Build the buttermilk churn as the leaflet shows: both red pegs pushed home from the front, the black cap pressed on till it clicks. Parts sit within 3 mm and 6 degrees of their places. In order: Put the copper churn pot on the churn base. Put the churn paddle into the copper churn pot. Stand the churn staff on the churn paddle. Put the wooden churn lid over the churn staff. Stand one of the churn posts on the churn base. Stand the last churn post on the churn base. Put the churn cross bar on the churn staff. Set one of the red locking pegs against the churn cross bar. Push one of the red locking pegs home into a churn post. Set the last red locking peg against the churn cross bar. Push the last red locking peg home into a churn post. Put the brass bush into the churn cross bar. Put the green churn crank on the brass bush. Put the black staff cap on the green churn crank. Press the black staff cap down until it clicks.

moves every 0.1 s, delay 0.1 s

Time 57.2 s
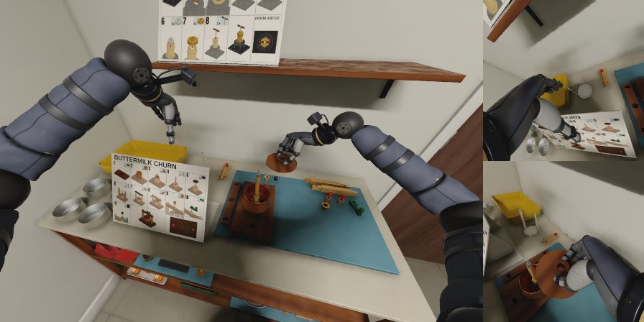C539 R535591366453587482465500594017t515524624i515568625m506545563r490543556l478542551e618577295 L448562363500600500516500401096t515512623i521394624m504394625r487393622l472396602e397551292

R461482487500492500500
R468491489500493500500e485498515
R477502492500495501500
R486512495500497501500
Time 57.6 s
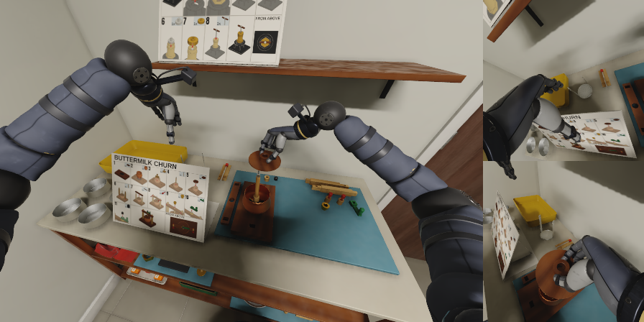C539 R519585361456587477454500589017t515524624i515568625m506545563r490543556l478542551e610576303 L448562363500600500516500401096t515512623i521394624m504394625r487393622l472396602e398551292

R493518497499498500500
R498520499
R500517500
R500508500
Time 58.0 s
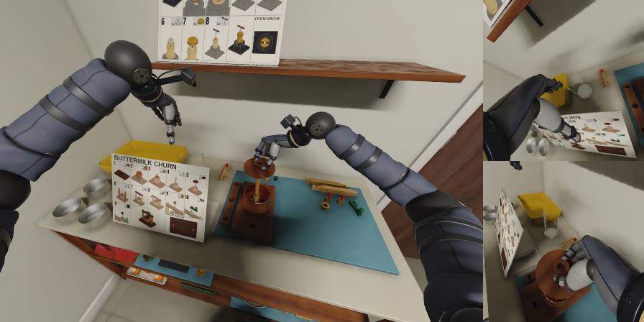C539 R516593360457587475452501588017t515524624i515568625m506545563r490543556l478542551e608579304 L448563363500600500516500401096t515512623i521394624m504394625r487393622l472396602e397551292

hold
hold
R499499500501500500500
R499500500502500500500
R499506500
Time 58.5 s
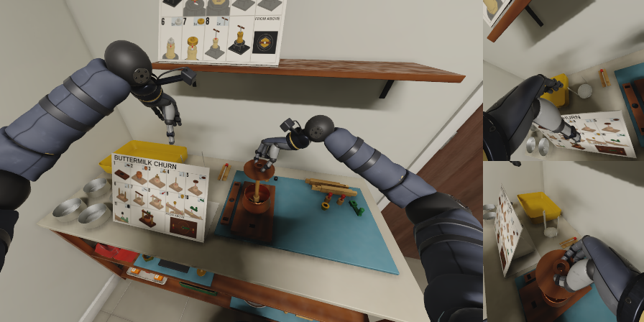C539 R516594360456587476452500588017t515524624i515568625m506545563r490543556l478542551e609580303 L448562363500600500516500401096t515512623i521394624m504394625r487393622l472396602e397551292

R500511500
R500514500
R501515500
R500514500
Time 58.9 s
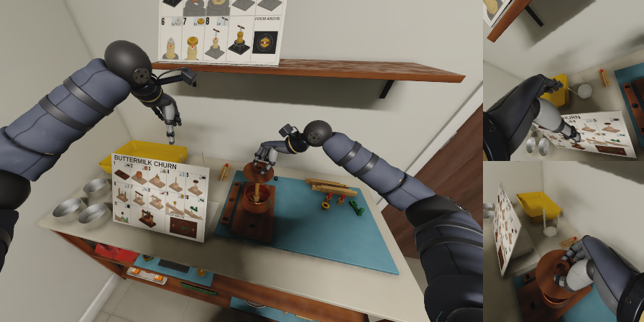C539 R516598360456587477452499588017t515524624i515568625m506545563r490543556l478542551e609582302 L448562363500600500516500401096t515512623i521394624m504394625r487393622l472396602e397551292

R500514499
R500517499
R500520500
R501525500
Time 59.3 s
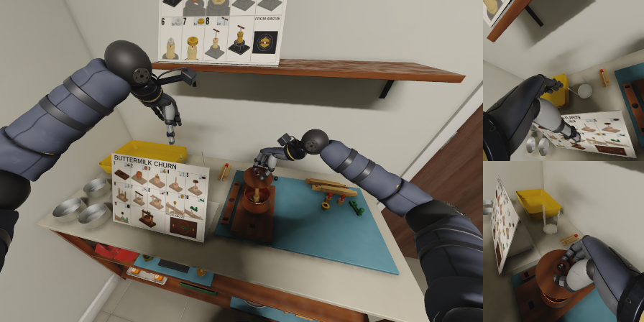C539 R516605360456587477452499588017t515524624i515568625m506545563r490543556l478542551e609585301 L448562363500600500516500401096t515512623i521394624m504394625r487393622l472396602e397551292

R501529499
R501530499
R500527500
R499521499e500505497
